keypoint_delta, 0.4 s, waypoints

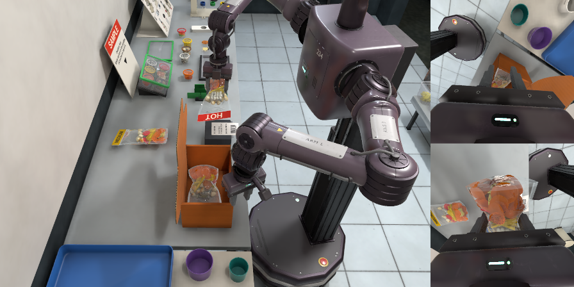R 20 867 1150, -2 99 -14, 99 0 -14, 60. L 85 836 604, -4 100 9, -90 0 -44, 36. Base. Camera 1078, 1 71 70, 100 -2 0

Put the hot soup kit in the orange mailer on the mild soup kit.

R491501383505500499497500501 L499501499500499501500499501 B500500500
